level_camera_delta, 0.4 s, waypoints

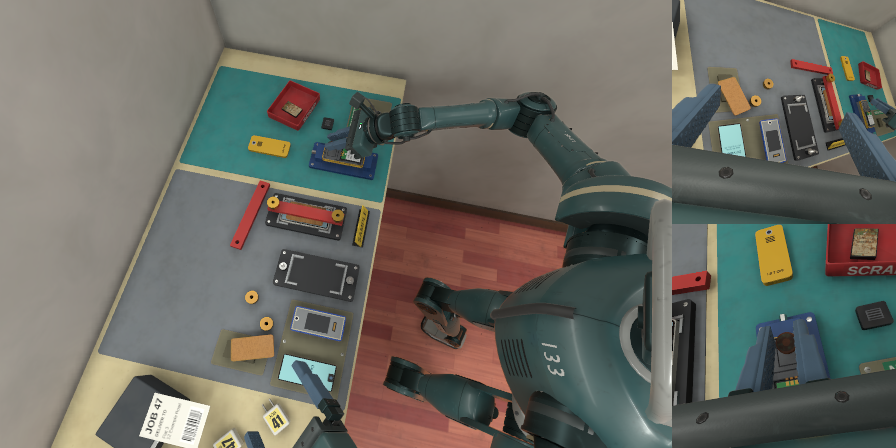R 2 762 513, -76 63 17, 22 0 98, 19. L -70 533 -63, -51 58 63, 54 -36 76, 110. Base. Camera 841, 2 94 35, 100 -2 0

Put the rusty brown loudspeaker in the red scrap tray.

R422497628502535501481 L500500500 B500500500
